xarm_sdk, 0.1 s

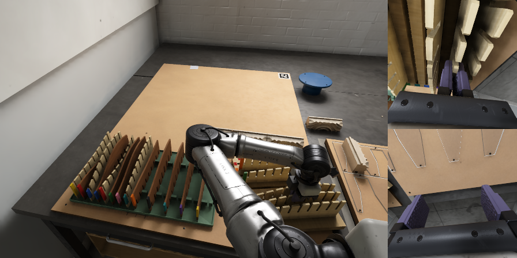R 379 -360 220, 0 0 -100, 0 -100 0, 94. L 358 107 102, 0 0 -100, -97 -25 0, 6. Camera -130 357 756, 75 16 -64, 20 -98 -1
right.set_servo_cartesian([378.7, -359.9, 220.0, 180.0, 0.0, 0.0])
right.set_gripper_position(850)
left.set_servo_cartesian([357.8, 107.1, 101.9, 179.8, 0.2, -75.4])
left.set_gripper_position(52)

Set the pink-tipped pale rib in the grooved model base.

right.set_servo_cartesian([378.8, -359.9, 220.1, 180.0, 0.0, 0.0])
left.set_servo_cartesian([357.7, 107.1, 101.9, 179.9, 0.1, -75.4])
left.set_gripper_position(179)
